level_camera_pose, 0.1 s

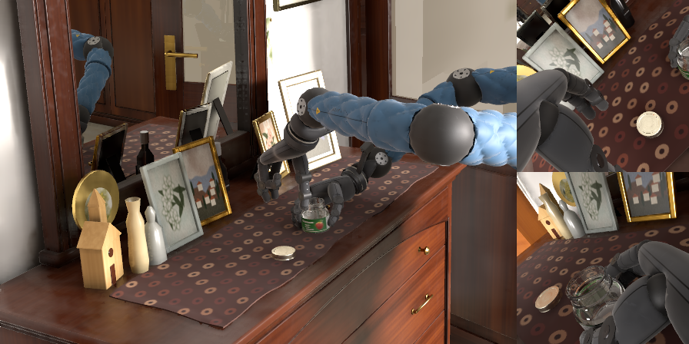R 88 657 1742, -24 47 -85, -96 3 29, 51, tips 17 14 124, 27 81 125, 6 82 125, -14 43 56. L 25 539 1560, 0 100 0, 69 0 -73, 73, tips 16 -2 124, 28 -91 125, 6 -92 125, -13 -40 66. Camera 688, -2 30 95, 100 5 0
R522664686476547415404503529051t500500500i500500500m500500500r500500500 L506635640500600500569500427073t500500500i500500500m500500500r500500500

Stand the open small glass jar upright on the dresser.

R522666685476547415404503529036t503533492i499483498m500481495 Lm500499500
